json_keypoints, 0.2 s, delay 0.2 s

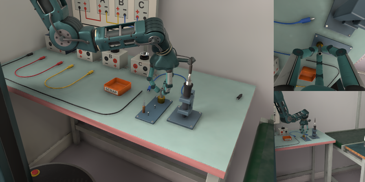R 522 -22 860, 1 0 -100, -73 -69 0, 14, tips 0 -13 152, 14 8 152, -14 8 152. Camera 329 -806 1320, 11 86 -51, 99 -12 2
{"arm": {"points": [521.2, -21.7, 979.8, 534.1, -10.5, 859.8, 509.8, -33.5, 859.7], "thumb": [0.0, -13.3, 152.1], "index": [13.8, 8.0, 151.9], "middle": [-13.8, 8.0, 152.0]}}

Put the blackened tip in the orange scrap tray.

{"arm": {"points": [521.0, -21.5, 1043.0, 536.5, -7.8, 923.0, 506.8, -35.9, 923.0], "thumb": [0.0, -18.9, 152.4], "index": [16.2, 9.2, 152.7], "middle": [-16.1, 9.1, 152.8]}}
